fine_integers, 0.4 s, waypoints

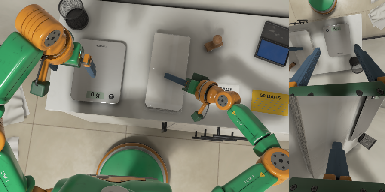R 434 -132 58, 41 66 -63, -2 69 72, 0. L 377 113 324, -3 2 -100, 12 99 2, 80. Camera 218 -58 953, 16 0 -99, 5 -100 0
43409,-13158,5834,2109,25155,10782,0,37659,11276,32404,-1903,-31087,-323,8000

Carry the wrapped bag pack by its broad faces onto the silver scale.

38075,-12632,5039,2115,25307,10720,0,37841,11235,32324,-1900,-31062,-335,8000
